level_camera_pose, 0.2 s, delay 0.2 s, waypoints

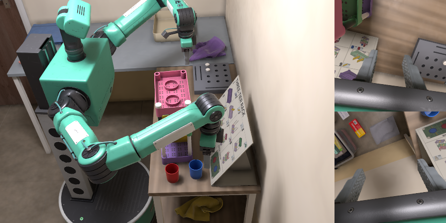R 76 930 796, -1 100 0, 21 0 98, 88. L 23 926 1364, -1 100 0, -5 0 100, 42. Base. Camera 1269, -5 67 74, 100 7 0
R519733449499600500521500598088 L506732591499600500495500600042 B500500500

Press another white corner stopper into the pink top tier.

L514742613500600501496499600042
